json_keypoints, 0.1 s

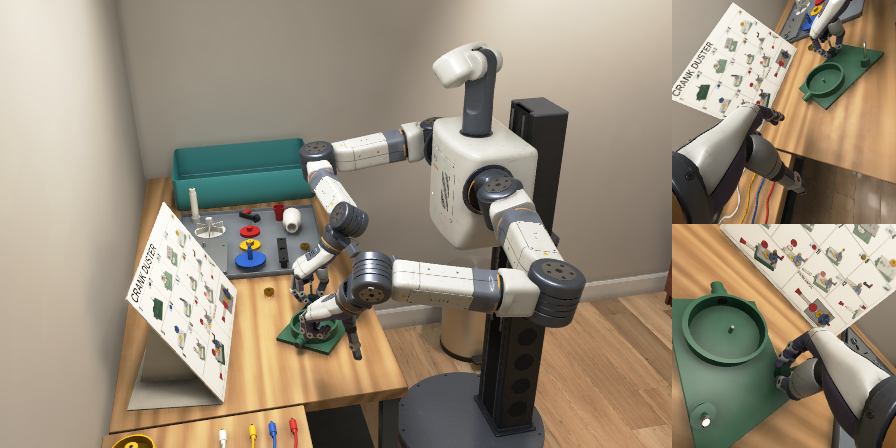R 491 106 29, -1 0 -100, 100 5 -1, 10, tips 12 31 124, 22 54 124, 8 59 124, -10 41 57, -22 41 51. L 496 423 132, 0 0 -100, -64 77 0, 96, tips 15 12 123, 23 -106 124, 6 -106 125, -10 -40 66, -22 -39 60. Base. Camera 677 1453 926, -16 -88 -45, -98 20 -2
{"right": {"points": [491.8, 106.4, 148.8, 475.7, 105.1, 28.9, 506.1, 106.7, 28.7], "thumb": [11.6, 30.8, 123.8], "index": [22.4, 53.8, 123.9], "middle": [7.6, 58.8, 124.1], "ring": [-10.3, 41.1, 56.8], "little": [-21.8, 41.4, 51.1]}, "left": {"points": [495.6, 422.8, 252.4, 458.7, 467.1, 132.3, 533.1, 378.1, 132.6], "thumb": [15.2, 12.3, 123.0], "index": [23.2, -105.6, 124.3], "middle": [6.1, -106.2, 125.3], "ring": [-10.0, -39.8, 66.1], "little": [-21.7, -38.6, 59.5]}, "base": [0.0, 0.0, 0.000]}

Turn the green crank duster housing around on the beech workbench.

{"right": {"points": [516.3, 107.3, 149.3, 506.5, 106.3, 29.3, 526.4, 108.2, 29.4], "thumb": [21.0, 71.5, 103.3], "index": [20.2, 40.4, 117.4], "middle": [5.2, 42.3, 115.4], "ring": [-10.5, 41.3, 56.8], "little": [-21.1, 40.6, 51.6]}, "left": {"points": [497.4, 423.2, 251.5, 460.3, 467.5, 131.4, 534.7, 378.5, 131.6], "thumb": [15.1, 12.0, 123.1], "index": [23.1, -105.7, 124.2], "ring": [-10.4, -40.0, 65.6], "little": [-21.5, -38.9, 60.0]}, "base": [0.0, 0.1, 0.000]}
